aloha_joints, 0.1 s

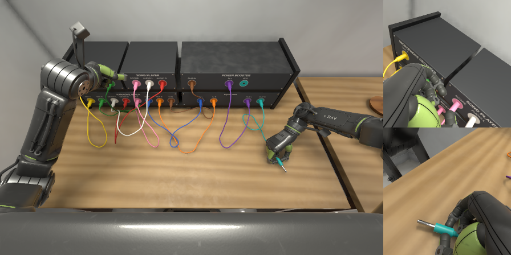R joints 63 51 -105 62 -52 84 84, 316 -350 -4, -51 -12 -85, -23 97 0, 2, tips 19 33 106, 19 55 107, 6 44 66, -10 40 59, -21 40 53. L joints 27 36 -15 125 21 -91 105, 526 238 268, 54 -52 -66, -56 -81 18, 15, tips 17 -26 107, 17 -68 108, 6 -44 74, -10 -40 66, -21 -39 59. Torso joints 444. Base. Head 0 58. Camera 90 0 638, 52 0 -85, 0 -100 0
[0.464, 0.635, -0.262, 2.190, 0.371, -1.597, 1.830, 0.15, 0.017, -0.026, 0.107, 0.017, -0.068, 0.108, 0.006, -0.044, 0.074, -0.010, -0.040, 0.066, -0.021, -0.039, 0.059, 1.103, 0.895, -1.839, 1.082, -0.899, 1.468, 1.471, 0.02, 0.019, 0.033, 0.106, 0.019, 0.055, 0.107, 0.006, 0.044, 0.066, -0.010, 0.040, 0.059, -0.021, 0.040, 0.053, 0.444, 0.000, 0.000, 0.000, 0.002, 1.017]

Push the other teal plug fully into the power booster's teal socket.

[0.464, 0.636, -0.261, 2.192, 0.371, -1.597, 1.830, 0.16, 0.017, -0.025, 0.107, 0.017, -0.068, 0.108, 0.006, -0.044, 0.074, -0.010, -0.040, 0.066, -0.021, -0.039, 0.059, 1.120, 0.907, -1.841, 1.115, -0.911, 1.476, 1.484, 0.00, 0.022, 0.062, 0.085, 0.026, 0.028, 0.083, 0.006, 0.045, 0.064, -0.010, 0.041, 0.057, -0.021, 0.040, 0.053, 0.444, 0.000, 0.000, 0.000, 0.002, 1.017]
